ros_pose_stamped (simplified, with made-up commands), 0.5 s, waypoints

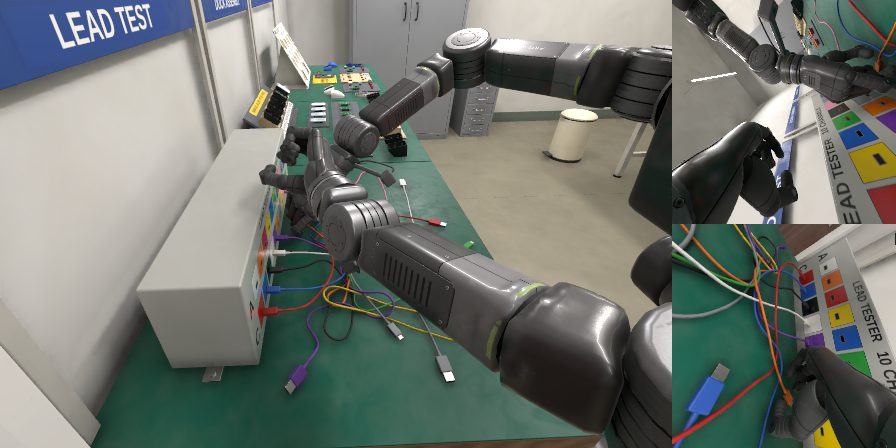R 617 -291 -2, 34 -22 -91, 55 83 0, 20, tips 17 22 106, 17 72 107, 6 43 74, -10 41 65, -21 39 59. L 656 -186 207, 89 -46 2, 45 86 -22, 10, tips 18 -29 106, 17 -65 108, 6 -43 74, -10 -41 66, -22 -39 60. Base. Camera 572 330 431, -3 -83 -56, -100 5 -2
right_pose: {position: {x: 0.6171, y: -0.2915, z: -0.0018}, orientation: {x: 0.282, y: 0.936, z: -0.059, w: 0.201}}
right_gripper: {position: 0.0205}
right_thumb: {thumb_x: 0.0168, thumb_y: 0.0222, thumb_z: 0.1063}
right_index: {index_x: 0.0167, index_y: 0.0723, index_z: 0.1071}
right_middle: {middle_x: 0.0064, middle_y: 0.0431, middle_z: 0.0742}
right_ring: {ring_x: -0.0098, ring_y: 0.0410, ring_z: 0.0654}
right_little: {little_x: -0.0215, little_y: 0.0389, little_z: 0.0592}
left_pose: {position: {x: 0.6560, y: -0.1858, z: 0.2071}, orientation: {x: 0.089, y: 0.696, z: -0.246, w: 0.669}}
left_gripper: {position: 0.0096}
left_thumb: {thumb_x: 0.0178, thumb_y: -0.0294, thumb_z: 0.1061}
left_index: {index_x: 0.0175, index_y: -0.0650, index_z: 0.1079}
left_middle: {middle_x: 0.0059, middle_y: -0.0430, middle_z: 0.0741}
left_ring: {ring_x: -0.0099, ring_y: -0.0406, ring_z: 0.0658}
left_little: {little_x: -0.0216, little_y: -0.0392, little_z: 0.0596}
base: {forward: 0.0000, left: 0.0000, turn_left: 0.000}

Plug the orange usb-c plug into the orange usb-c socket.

right_pose: {position: {x: 0.6164, y: -0.2917, z: -0.0037}, orientation: {x: 0.282, y: 0.937, z: -0.059, w: 0.199}}
right_gripper: {position: 0.0127}
right_thumb: {thumb_x: 0.0173, thumb_y: 0.0251, thumb_z: 0.1063}
right_index: {index_x: 0.0170, index_y: 0.0694, index_z: 0.1078}
right_middle: {middle_x: 0.0065, middle_y: 0.0432, middle_z: 0.0738}
right_ring: {ring_x: -0.0098, ring_y: 0.0403, ring_z: 0.0656}
right_little: {little_x: -0.0212, little_y: 0.0394, little_z: 0.0590}
left_pose: {position: {x: 0.6562, y: -0.1858, z: 0.2069}, orientation: {x: 0.089, y: 0.696, z: -0.246, w: 0.669}}
left_gripper: {position: 0.0094}
left_thumb: {thumb_x: 0.0179, thumb_y: -0.0285, thumb_z: 0.1066}
left_index: {index_x: 0.0174, index_y: -0.0641, index_z: 0.1074}
left_middle: {middle_x: 0.0058, middle_y: -0.0432, middle_z: 0.0744}
left_ring: {ring_x: -0.0100, ring_y: -0.0406, ring_z: 0.0659}
left_little: {little_x: -0.0214, little_y: -0.0393, little_z: 0.0596}
base: {forward: 0.0002, left: 0.0000, turn_left: 0.000}
